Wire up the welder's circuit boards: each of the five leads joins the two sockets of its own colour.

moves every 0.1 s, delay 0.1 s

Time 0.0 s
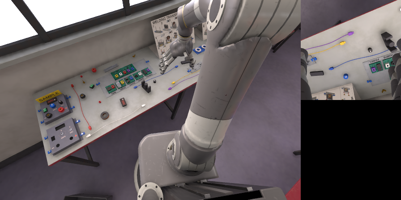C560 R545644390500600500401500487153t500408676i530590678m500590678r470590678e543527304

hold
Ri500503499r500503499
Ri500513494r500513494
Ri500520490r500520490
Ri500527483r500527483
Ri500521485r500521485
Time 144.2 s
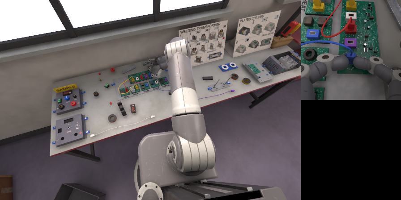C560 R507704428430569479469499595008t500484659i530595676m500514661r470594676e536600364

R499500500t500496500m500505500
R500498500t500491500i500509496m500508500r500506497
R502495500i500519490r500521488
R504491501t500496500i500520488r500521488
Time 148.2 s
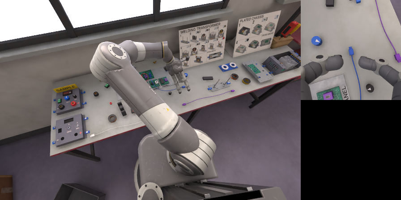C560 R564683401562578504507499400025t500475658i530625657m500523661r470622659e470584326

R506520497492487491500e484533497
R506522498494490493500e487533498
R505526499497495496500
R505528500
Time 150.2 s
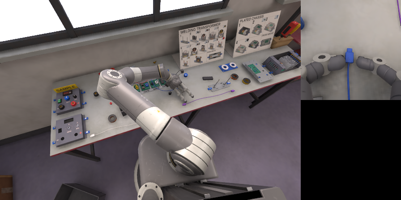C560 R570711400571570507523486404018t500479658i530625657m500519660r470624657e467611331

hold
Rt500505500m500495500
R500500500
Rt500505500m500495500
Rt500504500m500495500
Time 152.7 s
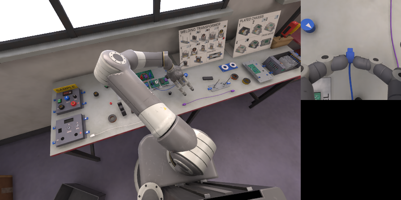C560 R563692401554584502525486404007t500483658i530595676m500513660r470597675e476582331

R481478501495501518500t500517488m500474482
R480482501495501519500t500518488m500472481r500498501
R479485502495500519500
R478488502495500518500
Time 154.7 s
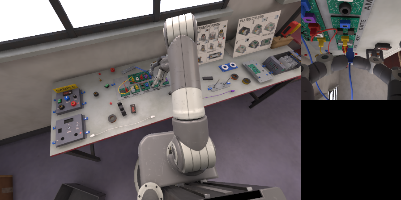C560 R505688404433569472535496406007t500483658i530594677m500513661r470594676e531572354

R486530500
R493525500500501501500
R498518500
R500509500t500518489
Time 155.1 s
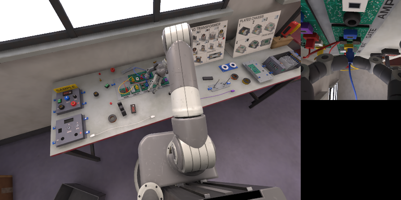C560 R501699404431567472535497406007t500483658i530594677m500513661r470594676e531581358

R500503500t500515491i500497501m500477486r500497501
Rt500511494i500495502m500482490r500495502
Rt500510494i500497501m500484491r500497501
Ri500501500r500501500
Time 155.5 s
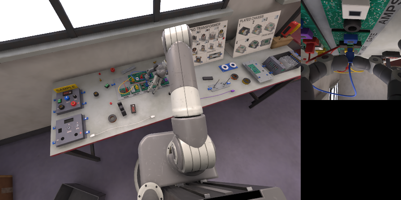C560 R501700404431567472535497406007t500483659i530591678m500513661r470591678e531581358

hold
hold
Ri500501499r500501499
hold
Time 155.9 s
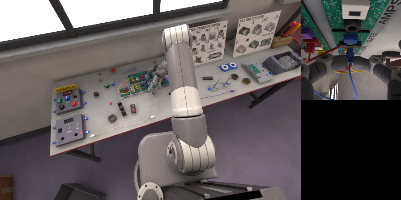C560 R501700404431567472535497406007t500483659i530593677m500513661r470593677e531581358

R501504500500499500500
R501508500
R501508500
R500504500499500501500
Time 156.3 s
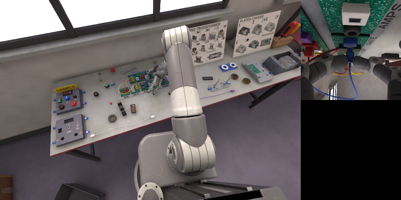C560 R501702404431567472535497407007t500483659i530593677m500513661r470593676e531583359

R500503499
R499504500500500500500
hold
Rt500511494i500501500m500483490r500501500
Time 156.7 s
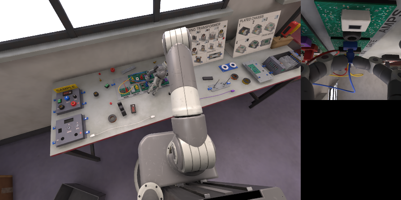C560 R501703404431566471536496407007t500483659i530593677m500513661r470593676e531585360

Rt500513492m500480488
Rt500511494i500499500m500483490
Rt500513492i500499500m500480488
R500497500t500515491m500476485
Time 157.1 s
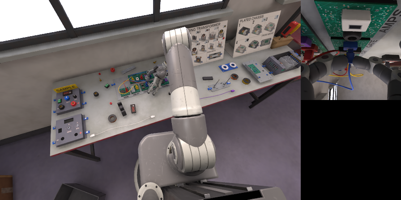C560 R501703404431566471535496407007t500483659i530593677m500513661r470595676e531585360

R500489500t500517489i500501500m500474482
R503478500t500515491i500499501m500478486r500498501
R509468499500500499500t500511493i500497501m500483490r500496502
R517465500501500495500i500498501r500498501
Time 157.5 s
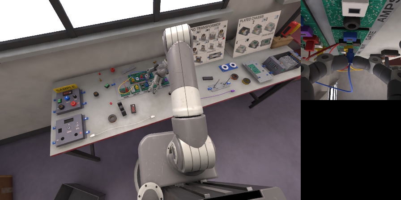C560 R503694404431567471535496406007t500483659i530593677m500513661r470593677e532578357

R524469500502499489500t500513492i500501500m500480488r500501500
R527476499503498485500t500515491i500502499m500478486r500502499
R528484499503498483500t500517489i500502499m500475483
R529490499503498482500t500518488m500473481r500501499
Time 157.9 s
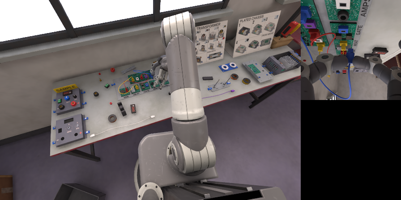C560 R515684404447581474536493407007t500483659i530593677m500513661r470593677e527565349

R528494500503499482500t500520487m500470479
R526497499503499482500
R525498499503498481500
R525500499503498481500t500520486m500471479
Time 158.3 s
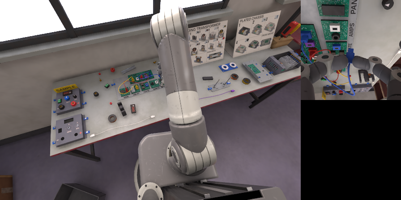C560 R527682403471593477535488407007t500483660i530594677m500512661r470594676e518560344

R524501499504499482500
R524502499504499482500
R524502499503498481500
R523504499503498481500t500522483m500474483
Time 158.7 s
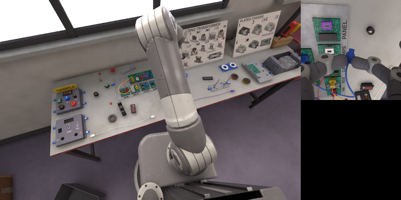C560 R539682403497598482533484407000t500483661i530594676m500501651r470594676e508560340

R523505499504499481500t500522484m500483493
R523507498504499481500
R523508498503499482500m500482491
R524510498503499482500m500481490
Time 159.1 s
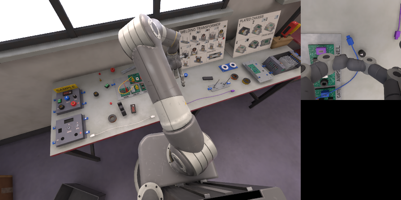C560 R550685402523596488529481406000t500484661i530594676m500503654r470594676e496565337

R524512499504498482500t500521484m500480489
R514509499502499488500
R504503500501500495500
Ri500499500r500499501
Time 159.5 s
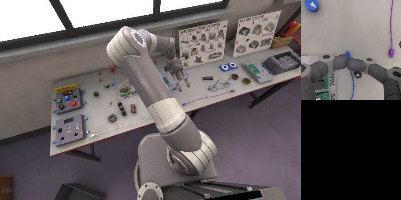C560 R557688402539592491527479406000t500484661i530594676m500503654r470594676e488572336

Rt500518487i500492503m500485493r500492503
Rt500515490i500491503m500489496r500491503
R497505496502498498500t500512491i500499500m500493498r500499500
R493512491506495494500t500502495i500516492m500505502r500517492
